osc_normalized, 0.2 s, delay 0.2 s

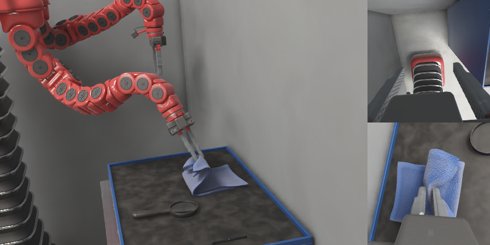R 615 -585 97, 35 -43 -83, -94 -10 -34, 9. L 591 -66 285, 0 0 -100, 0 -100 0, 80. Camera 314 -1892 638, 19 93 -30, 97 -22 -7

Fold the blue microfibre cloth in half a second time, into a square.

[0.076, 0.004, -0.074, -0.045, -0.070, 0.016, 0.82, 0.000, 0.000, 0.000, 0.000, 0.000, 0.000, -1.00]
